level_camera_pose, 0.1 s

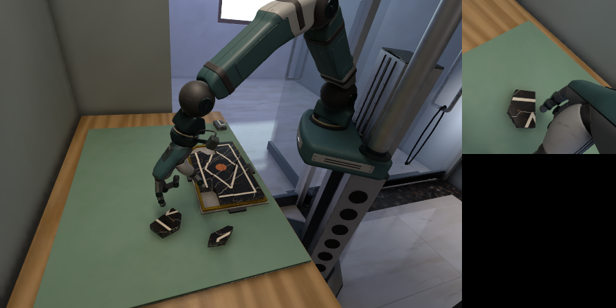R -76 428 437, 34 94 3, -88 33 -34, 61, tips 15 -5 124, 15 99 125, 6 44 74. Base. Camera 515, 6 56 83, 99 -11 0
R481607359534594503412533466061t500500500i500500500m500500500 B500500500

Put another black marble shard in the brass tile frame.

R479608356518598510419521445061
